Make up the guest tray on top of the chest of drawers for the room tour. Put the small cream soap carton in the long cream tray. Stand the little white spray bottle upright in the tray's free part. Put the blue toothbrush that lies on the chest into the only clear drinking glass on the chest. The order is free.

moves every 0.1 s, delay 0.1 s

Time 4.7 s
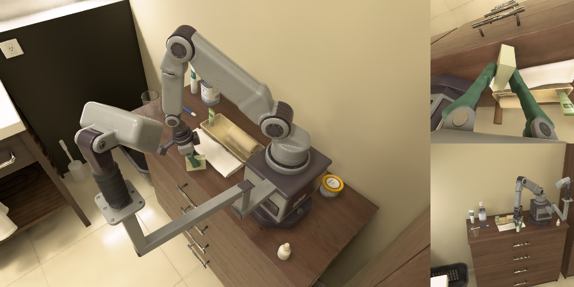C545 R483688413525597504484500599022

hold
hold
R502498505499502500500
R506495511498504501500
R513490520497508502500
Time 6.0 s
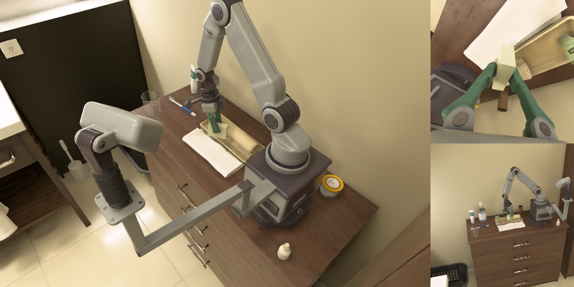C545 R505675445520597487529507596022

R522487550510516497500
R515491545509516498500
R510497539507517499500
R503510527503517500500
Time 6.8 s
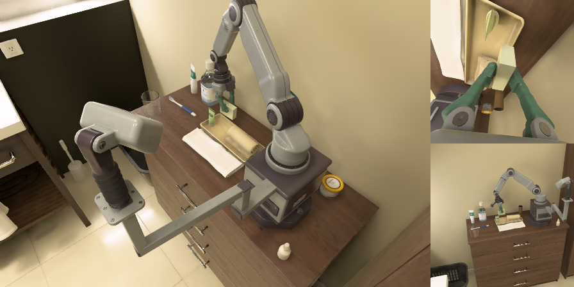C545 R513682473518597484573498568022

R497528498
R499518499500501500500
R499511499
R499506500
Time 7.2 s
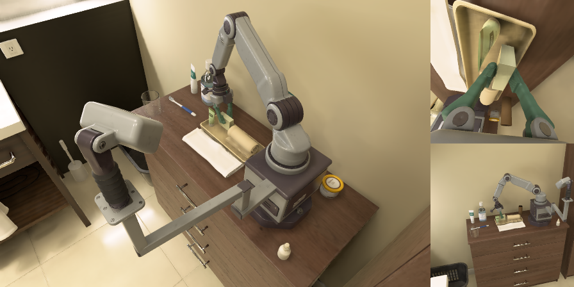C545 R512693472517597480576500564022

R500504500500500500517
hold
hold
hold
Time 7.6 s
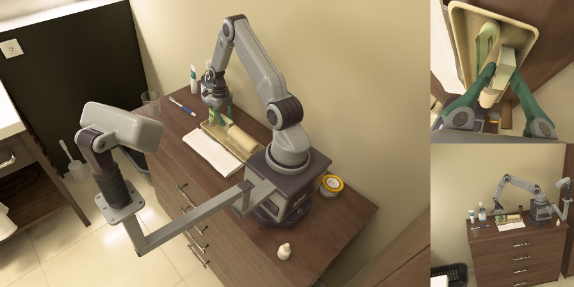C545 R512695472517597480577500564032

hold
hold
R500493500
R502485500501502499500
R508477498503508495500
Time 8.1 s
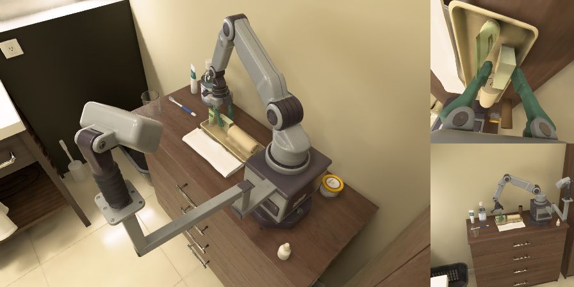C545 R512693472517597481577499564039

R515471496505515490505
R519472495507519487500
R520476495509520486505
R519481495509520486500
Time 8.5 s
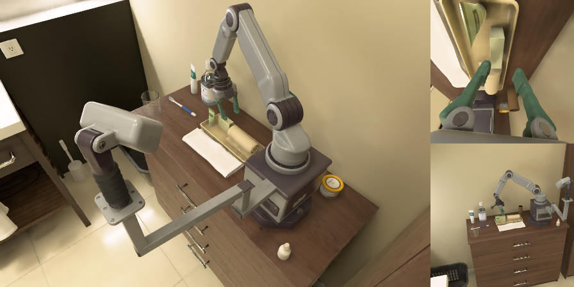C545 R518682470525595484587485548044

R518484495509521486500
R517488495509520486500
R516491495509520485505
R514494495509520484500
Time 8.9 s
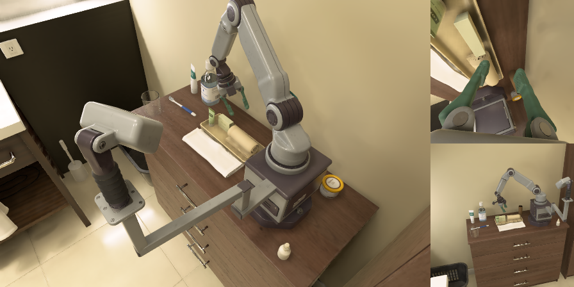C545 R526675468540591487591462516049

R513495495509519485500
R513496495509519485500
R513497495508520485504
R512497496508520485500
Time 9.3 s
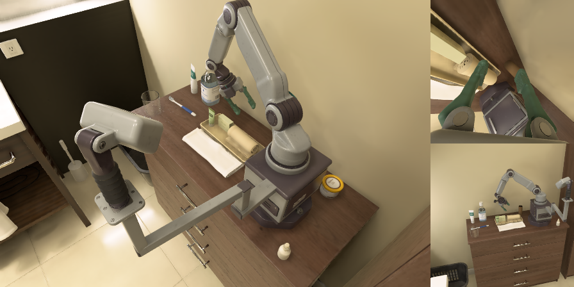C545 R532672466556581485580442483054

R512496496509519484500
R512495495509519485500
R512495495509519486504
R512495495510520486500
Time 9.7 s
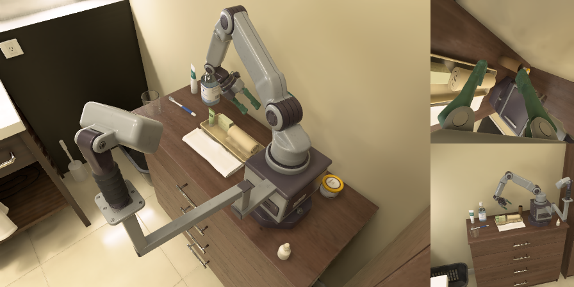C545 R537671464568569476555430454058

R512497494510520486500
R512499494509520486500
R512501494509520487500
R512502493510520487500
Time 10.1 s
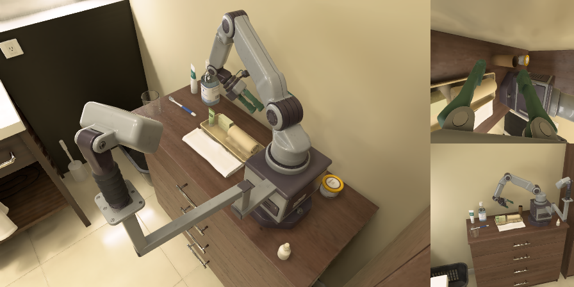C545 R543669462573558464522430432062

R512503492510520486500
R512504492509519485500
R511505492509518485500
R511506491509519484500
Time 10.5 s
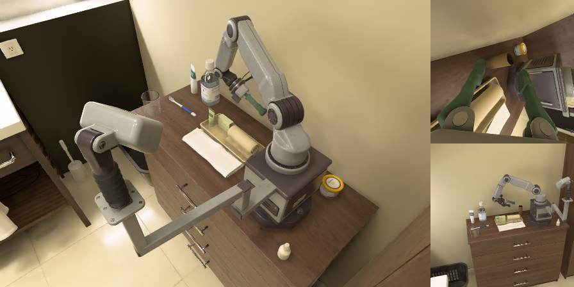C545 R549671458571548448481443420062

R511507491509518483500
R511508491509517483500
R510508490508517483500
R509508490508516482500
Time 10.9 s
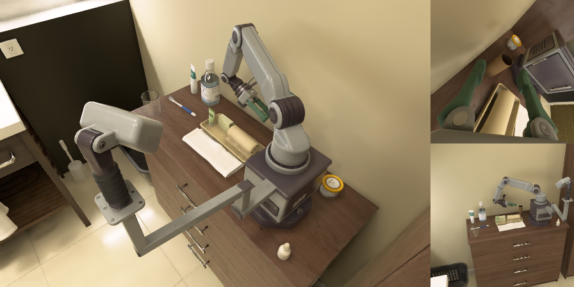C545 R553674454566539436447463424062

R509508490508515482500
R507506491506512486500
R505504494504508490500
R503502497502504495500
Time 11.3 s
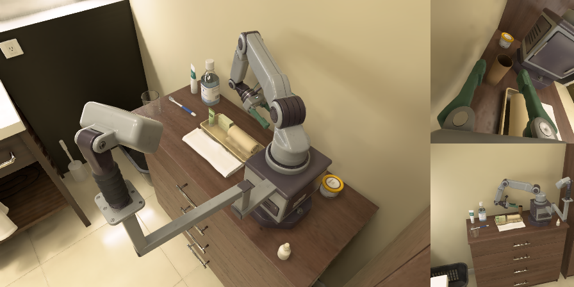C545 R557677450560531427427484433062

R501501499
hold
hold
R502502498
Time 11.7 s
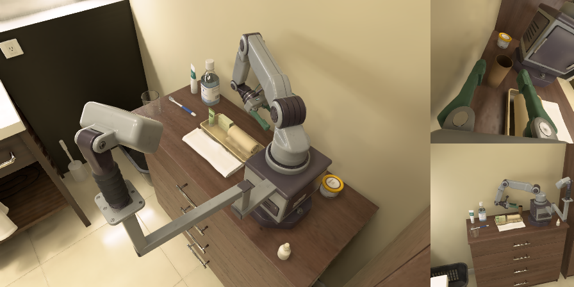C545 R557677449559530425424489436062

R504504494
R508507488
R511511484
R511511485
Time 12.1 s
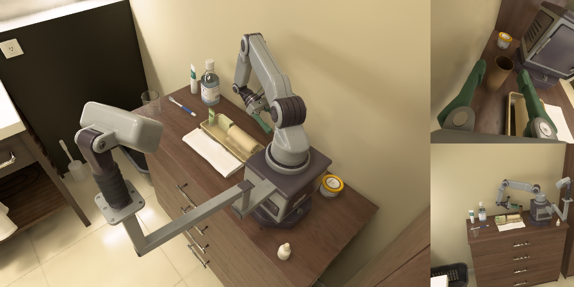C545 R560680446559530425424489436062

R509509487
R506506492
R503503496500500500500
hold
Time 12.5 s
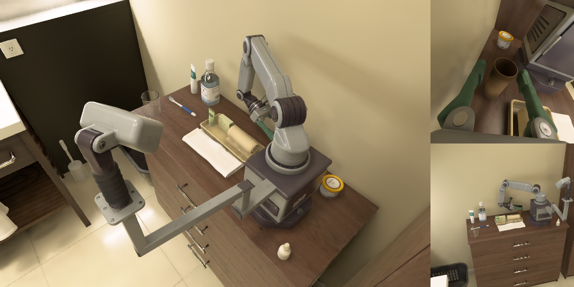C545 R563683441559530425424489436062

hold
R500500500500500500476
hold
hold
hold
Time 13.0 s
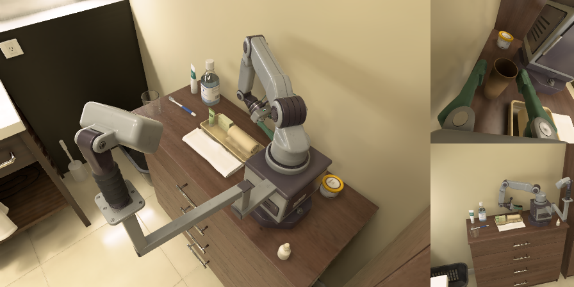C545 R563683441559530425424489436051

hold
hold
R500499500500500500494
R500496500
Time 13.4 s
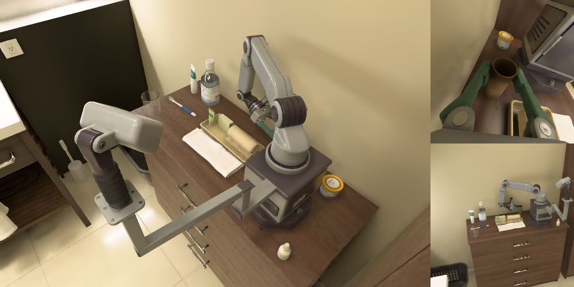C545 R563683441559530425424489436041

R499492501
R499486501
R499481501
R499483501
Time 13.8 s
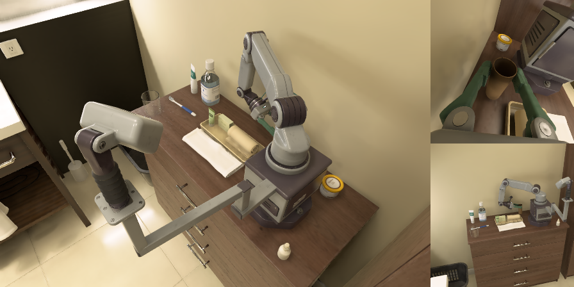C545 R563678441559530425424489436041

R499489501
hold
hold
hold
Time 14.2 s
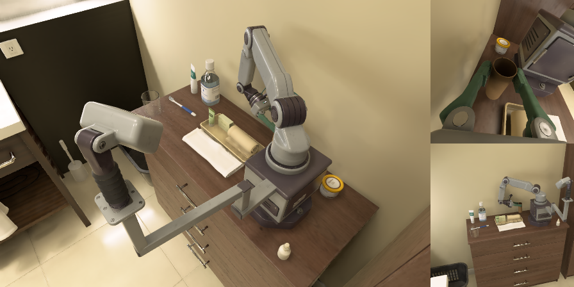C545 R563674441559530425424488436042

R497497496500501501500
R493493491500503502500
R485488482499504503500
R476485474498504503506
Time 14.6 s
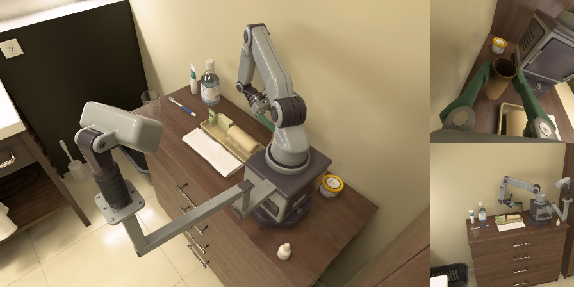C545 R559671437556531423422486438039

R469487469497503502500
R465490467496501502500
R461493466496500501500
R460496466496499500500
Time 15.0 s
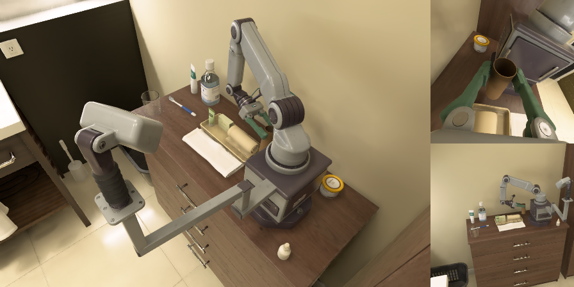C545 R544667422554528421422481440040

R459499466497497500500
R459501466498497501500
R460502466498497501500
R462503465499497500500
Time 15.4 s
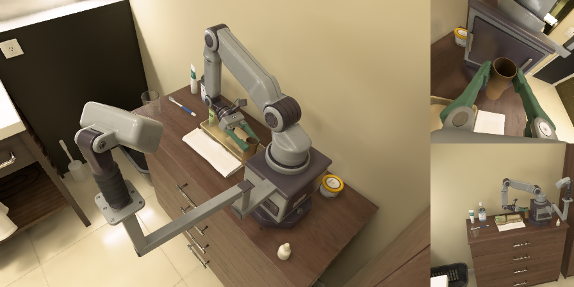C545 R529667409558526423426479437040

R464503463499496500500
R464504461499496500500
R468504459499496499500
R473504456498496498500
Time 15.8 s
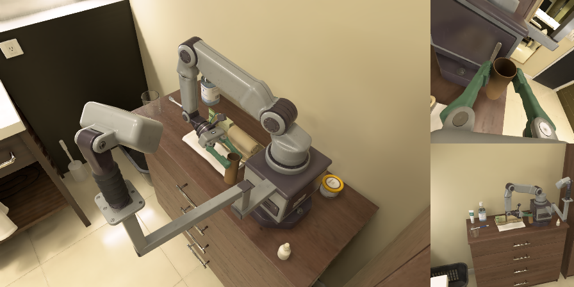C545 R514668393564525427430479431040

R483504453497496496500
R494504450496496493500
R507503451496497490500
R519503454496497488500
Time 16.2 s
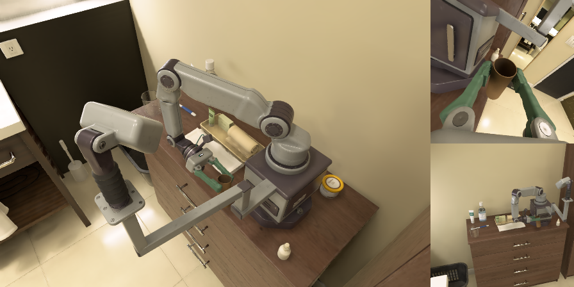C545 R509669372571516432434482427040

R527502459497497487500
R531501465498498487500
R531499470499499488500
R529498475499499489500
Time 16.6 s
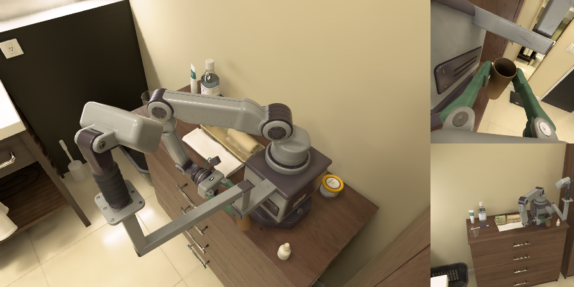C545 R522670354576497435435493425040

R526497479499499490500
R523496482499500490500
R520495484500500491500
R518495486501500492500
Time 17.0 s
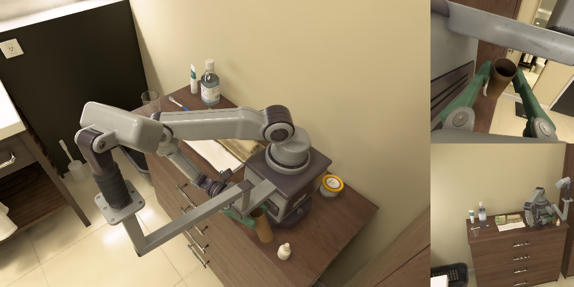C545 R533668346575485435435502424040

R515496489501501493500
R512496492500501495500
R508497494500500497500
R505499497500500498500
